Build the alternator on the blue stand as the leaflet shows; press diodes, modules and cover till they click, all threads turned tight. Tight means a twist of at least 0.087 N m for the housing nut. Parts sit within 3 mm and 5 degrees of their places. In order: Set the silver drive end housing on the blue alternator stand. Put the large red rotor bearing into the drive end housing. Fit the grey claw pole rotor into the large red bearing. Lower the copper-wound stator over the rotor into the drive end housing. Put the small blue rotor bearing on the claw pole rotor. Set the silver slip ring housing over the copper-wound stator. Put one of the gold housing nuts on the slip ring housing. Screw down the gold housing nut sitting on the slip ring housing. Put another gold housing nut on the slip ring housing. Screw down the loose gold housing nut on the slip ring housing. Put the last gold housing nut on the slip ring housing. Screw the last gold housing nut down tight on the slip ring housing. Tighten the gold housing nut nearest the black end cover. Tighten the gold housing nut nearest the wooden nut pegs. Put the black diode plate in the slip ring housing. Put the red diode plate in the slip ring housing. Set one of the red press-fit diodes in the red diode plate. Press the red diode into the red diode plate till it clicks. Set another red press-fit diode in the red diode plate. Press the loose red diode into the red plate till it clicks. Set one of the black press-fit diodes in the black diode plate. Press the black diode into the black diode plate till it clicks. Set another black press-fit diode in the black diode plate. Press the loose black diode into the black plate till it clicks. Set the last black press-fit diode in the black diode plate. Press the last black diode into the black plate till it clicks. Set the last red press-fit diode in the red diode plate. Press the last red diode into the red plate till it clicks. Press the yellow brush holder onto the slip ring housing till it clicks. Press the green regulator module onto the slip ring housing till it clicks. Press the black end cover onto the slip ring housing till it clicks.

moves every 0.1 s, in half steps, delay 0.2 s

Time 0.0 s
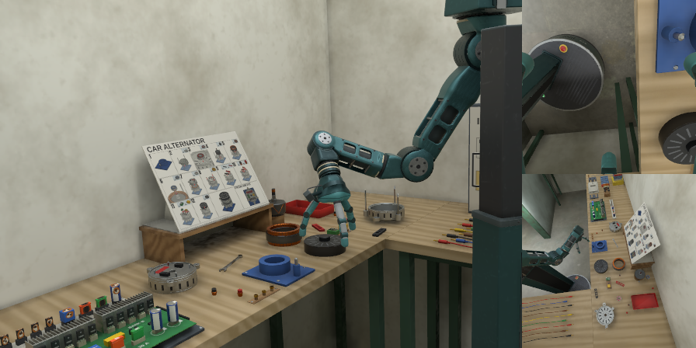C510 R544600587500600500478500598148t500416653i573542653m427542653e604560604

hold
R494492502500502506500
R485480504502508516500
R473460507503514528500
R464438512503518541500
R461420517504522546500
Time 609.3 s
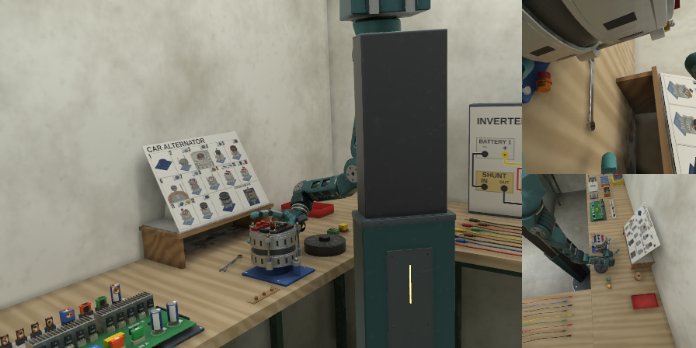C510 R493617637416526453448438559148t500416652i573542652m427542653e573567628

hold
hold
hold
hold
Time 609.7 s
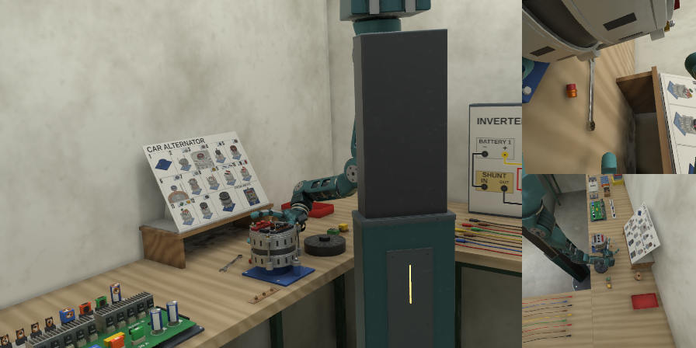C510 R493617637416526453448438559148t500416652i573542652m427542653e573567628

hold
hold
hold
hold
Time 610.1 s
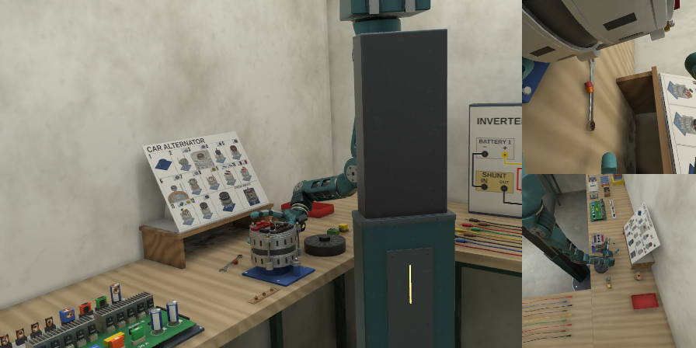C510 R493617637416526453448438559148t500416652i573542652m427542653e573567628

hold
hold
hold
hold
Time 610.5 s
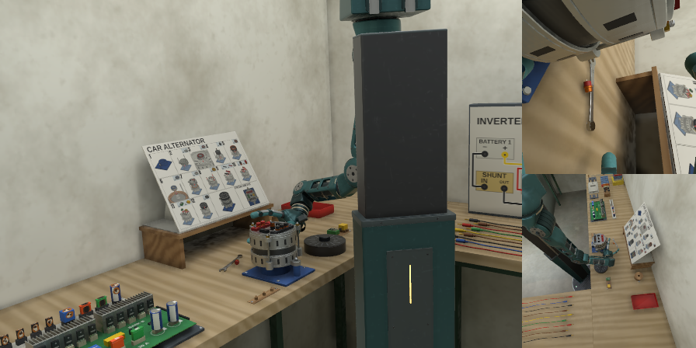C510 R493617637416526453448438559148t500416652i573542652m427542653e573567628

hold
hold
R510498508t500501500i499499500m501499500
R519496516t500507500i494496500m506497500
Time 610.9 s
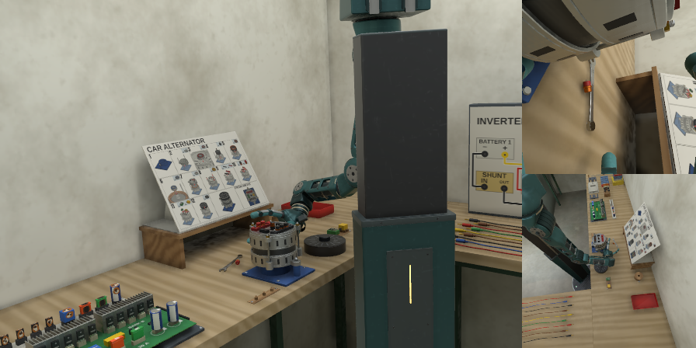C510 R493617637416526453448438559148t500416652i573542652m427542653e573567628

R524496518t500512500i489494500m510494500
R526496518t500511500i490494500m509495500
R526494518t500509500i490494500m509495500
R526488518t500506500i490494500m509495500
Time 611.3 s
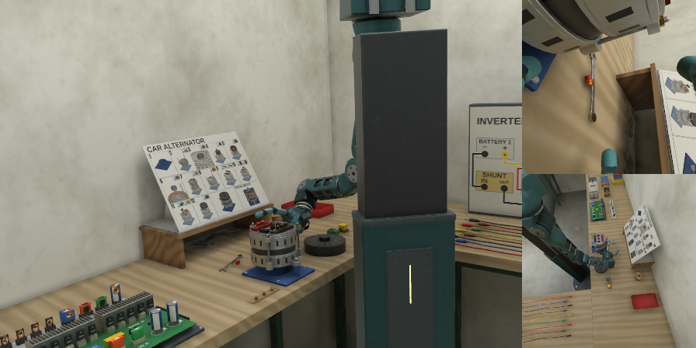C510 R498616640416526453448438559131t500427653i563537653m436537653e574567628

R525484516t500505500i490494500m509495500
R520484513501500498500t500505500i490494500m509495500
R505486509504510491500t500506500i490494500m509495500
R487484506507520481500t500507500i490494500m509495500
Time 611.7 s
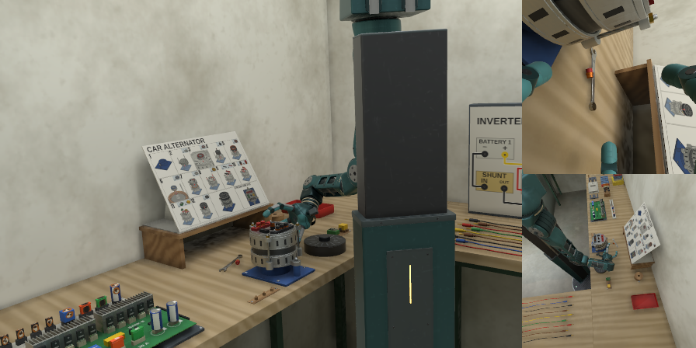C510 R503613644416527453448438559110t500434653i552530653m446531653e576567628

R473474507511534472500t500508500i490494500m509495500
R468464513510548466500t500509500i490494500m510494500
R471456516506556467500t500509500i490494500m510494500
R474452518500560471500t500509500i490494500m510494500
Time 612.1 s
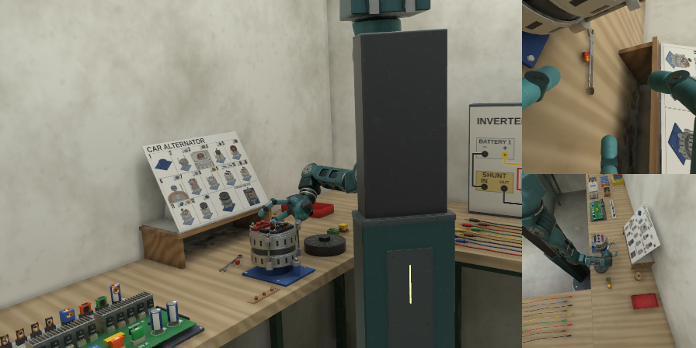C510 R499608647414546476451444567087t500443653i541524653m456525653e580568620

R476456519493560475500t500509500i489494500m511494500
R478464516485562477500t500511500i489494500m511494500
R480472512480560479500t500512500i489494500m511493500
R479480506478560479500t500512500i489494500m512493500
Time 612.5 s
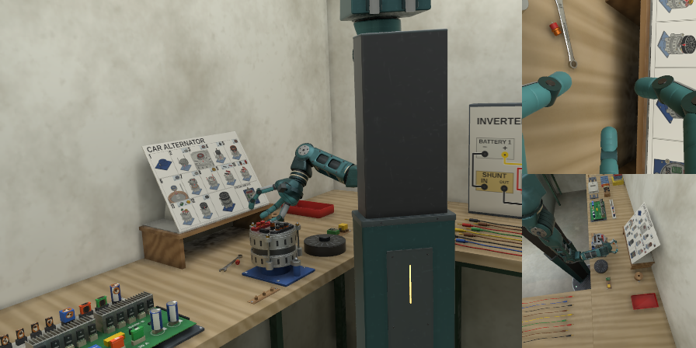C510 R493599651423563511476455586061t500454653i529517653m468518653e582568617

R477492498473558478500t500513500i491495500m512493500
R477500490469556477500t500513499i495497499m506497499
R473510485467554478500t500513499i496498499m505497499
R469518477467552476500t500504500m503498499
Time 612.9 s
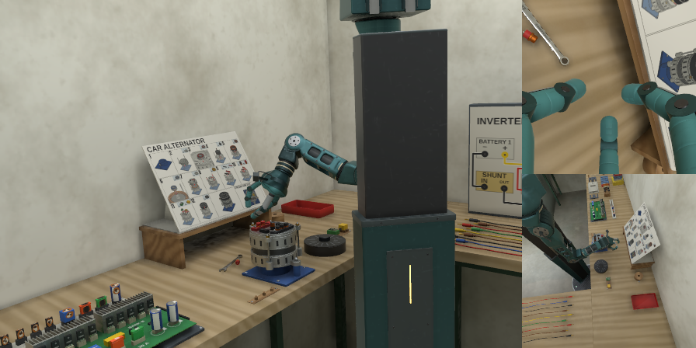C510 R489597651444578527510474596032t500470653i518511653m481511653e577568621

R468526465466550474500t500509496i485492493m516491493
R466530458465550472500t500501500i499500500m501499500
R462536450465550470500t500504501
R460542443465546470500t500500502
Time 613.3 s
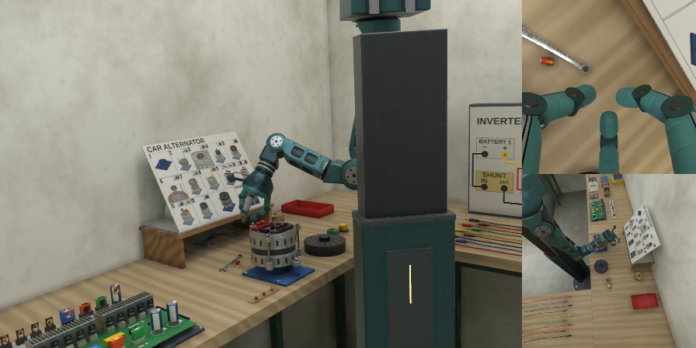C510 R483603644471593522543492590012t500480650i510506649m490506649e565566624

R464550443470540473500i502501501m498501501
R472556452477532477500t500512494i485491491m516491491
R483550469486520487500t500501500i501501500m499500500
R494538485495508495500i503502502
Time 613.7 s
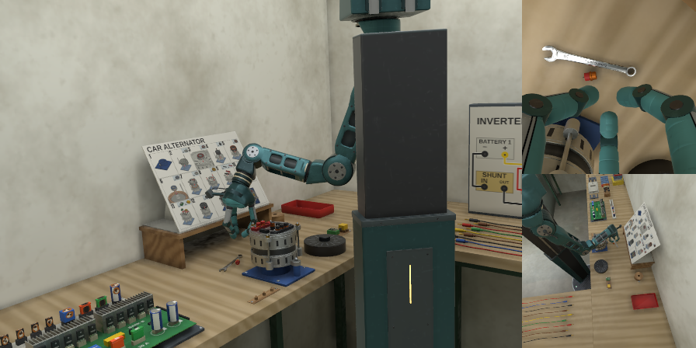C510 R475614632496600506567498574016t500482651i513507651m487508651e553563625

R501520496498502499500t500495503
hold
hold
hold
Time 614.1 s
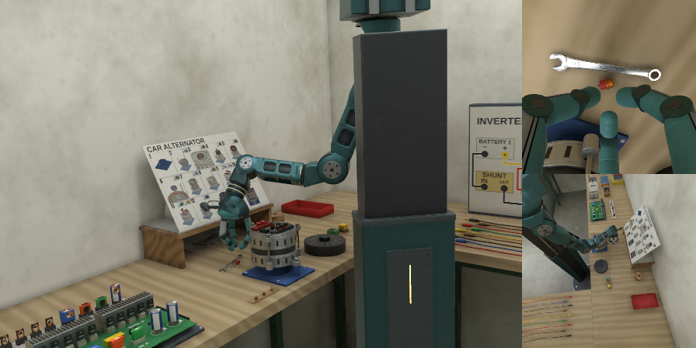C510 R475619630500600503570498571020t500481652i515509652m484509652e551562625

R498514501502504501500
R499528502502506501500
R501532502502508501500
R501528502502508501500
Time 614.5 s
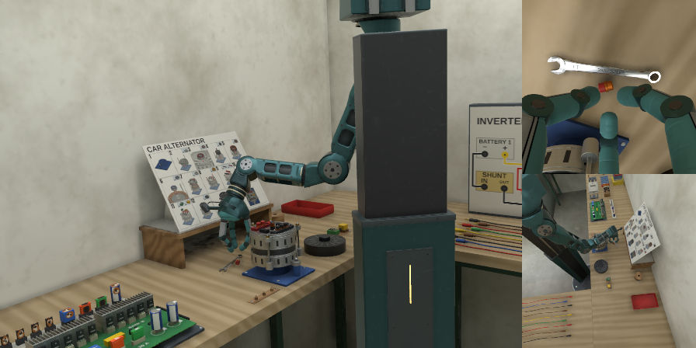C510 R474622630499600504572498569021t500481652i516509653m484509652e552562624

R500522500
R500518500
R500514500
R500514500
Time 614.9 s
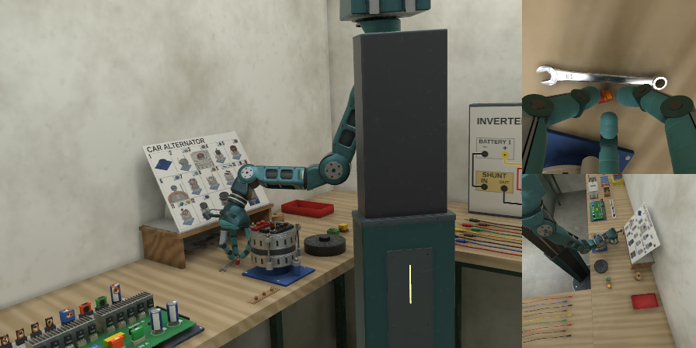C510 R474627631499600505574497567021t500481652i516509653m484509652e552562624

R500514500
R500512500
R500508500
hold
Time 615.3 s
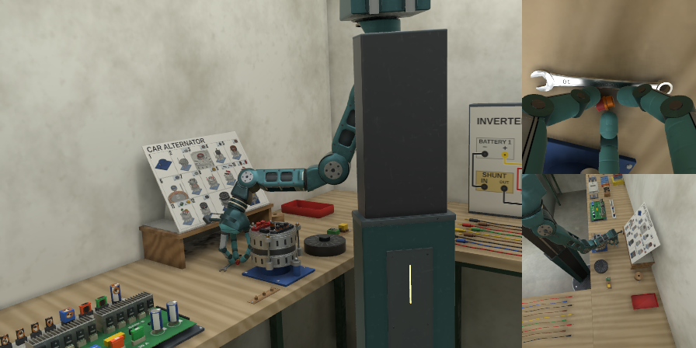C510 R474630631499600505574498567020t500482652i516509653m484509652e552562624

Rt500499501
hold
Rt500498501
Ri501501500
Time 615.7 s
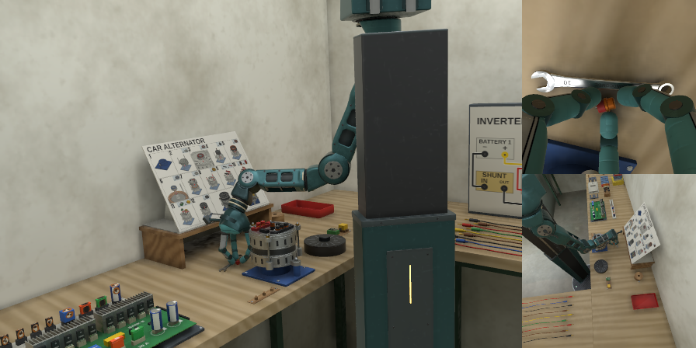C510 R474630630498600505574498567020t500482652i516509652m484509652e552562624

hold
R502504501t500501500i498499499m501499500
R502502501t500505498i492496496m506496497
R504502499
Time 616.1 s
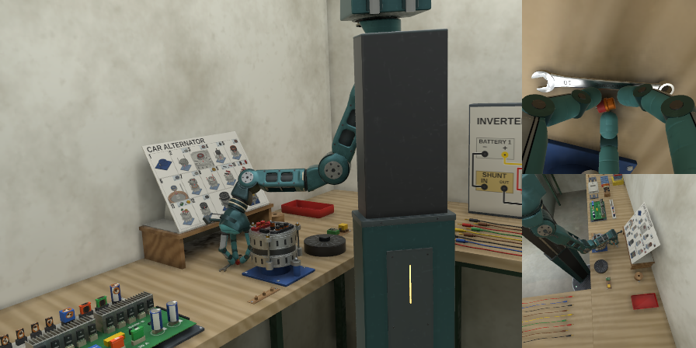C510 R474630630498600505574498567020t500482652i516509652m484509652e552562624

R504500499m506497497
R504500499t500503499i496498499
Rt500504499i496498499m505497498
R502502499
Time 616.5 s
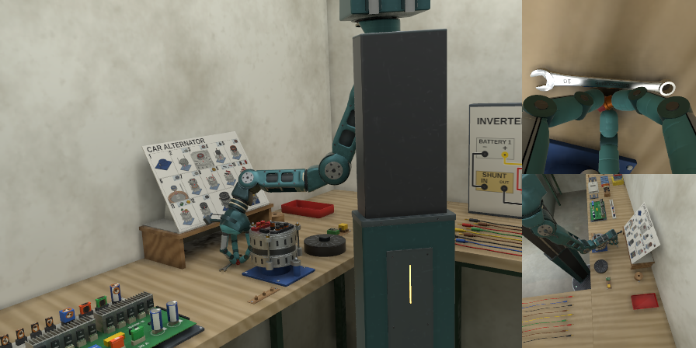C510 R475630630499600505574498567011t500486651i510506650m488507650e553563624

Rt500505498i495497498m506497498
Rt500504498i496498498m504498498
Rt500503499i497498499m503498499
Rt500502499i499499499m501499499
R500500500t500501500i500500501m499500500
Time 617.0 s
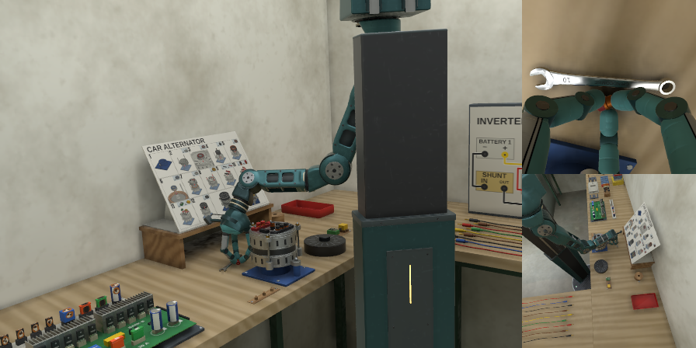C510 R475630630498600505574498567009t500486651i510506650m489507650e553563624

R502498499t500499500i501500501m499500501
R505496503i501500501m499500501
R511496509t500499500i501500500
R516498514
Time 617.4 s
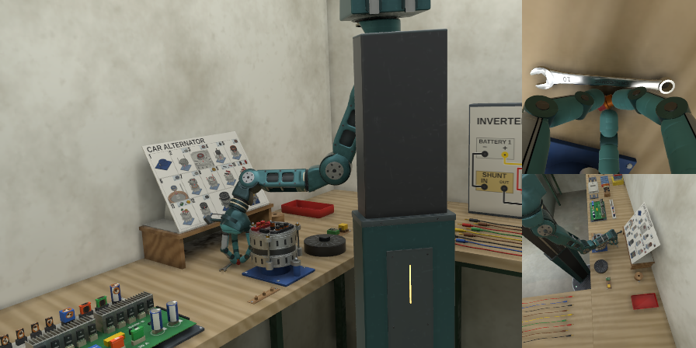C510 R475630631499600505574498567012t500485651i511506651m487507651e553563624

R519498516t500498501i503502501m498501501
R518500514
R516500514t500498501
R513500511t500499501
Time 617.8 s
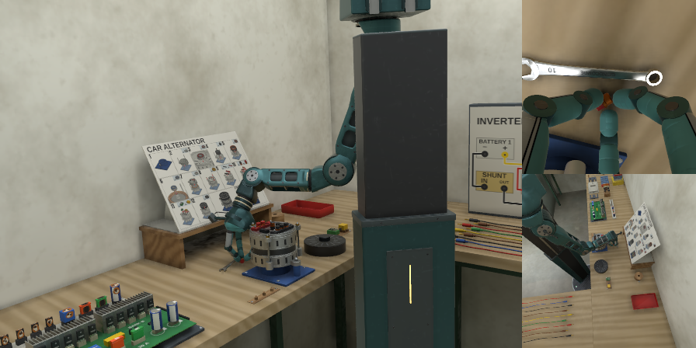C510 R479629634498600505574498567015t500484652i513508652m486508652e556564624

hold
hold
hold
Rt500497500i503502500m498501500
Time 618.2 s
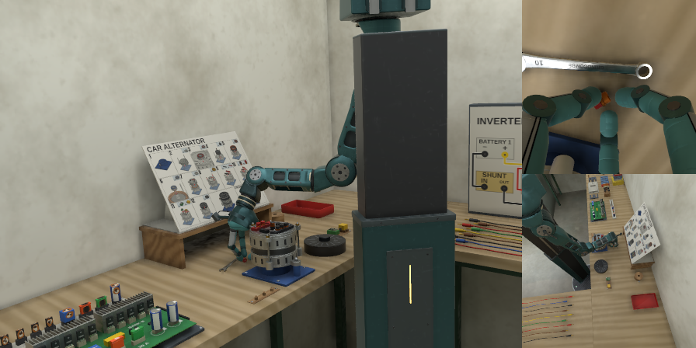C510 R481629635498600505574498567017t500482653i514508652m486508652e558564625

hold
R501498502m498501500
R500498500
R498498499498502499500t500501499
R495500495491506498500
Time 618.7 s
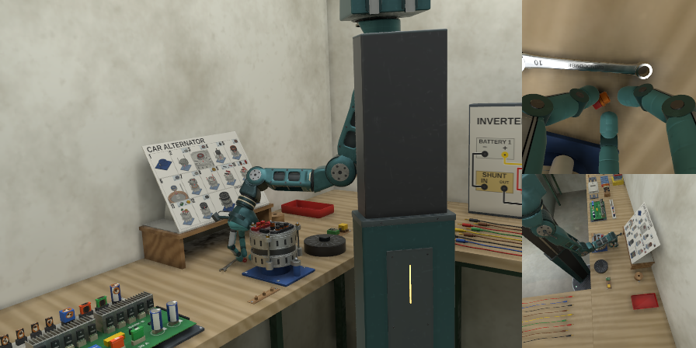C510 R481629635499600505574498567023t500479653i517510652m484509652e558564625

R493502496491508498500t500501500
R497506497
R499508498498502501500
R500508500
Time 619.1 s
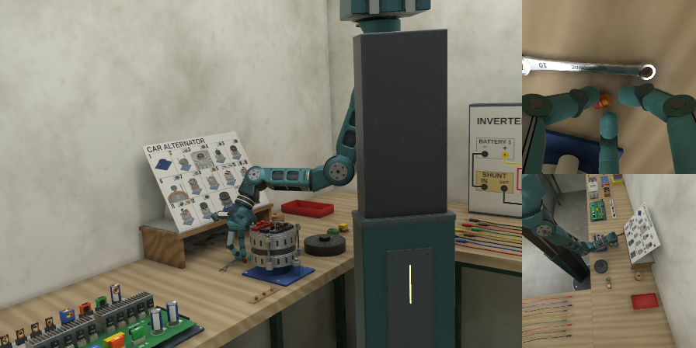C510 R480629634500600501577499564023t500480652i517510652m483510652e556564625

R500506500
hold
R500502500
hold
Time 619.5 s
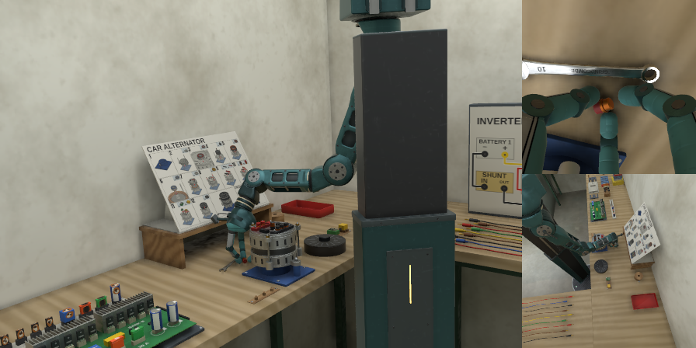C510 R480631634500600500577500564022t500481652i517510652m483510652e556564625

hold
R501502498t500499500
R501502496
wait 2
Rm499501500
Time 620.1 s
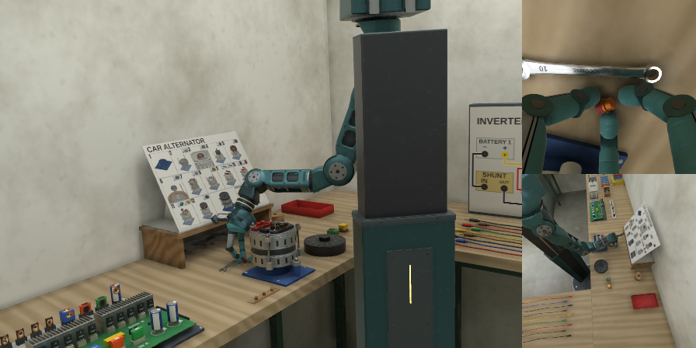C510 R480631633500600500577500564022t500481652i517510652m484509652e556564625

Rm499501501
Rt500502500i498499500m501499500
Rt500504500i496498500m503498500
Rm504498500
Rt500504500i496498500
Rt500504500i496498500m504498500
R500502500t500499500i496498500m499500500
Ri496498500
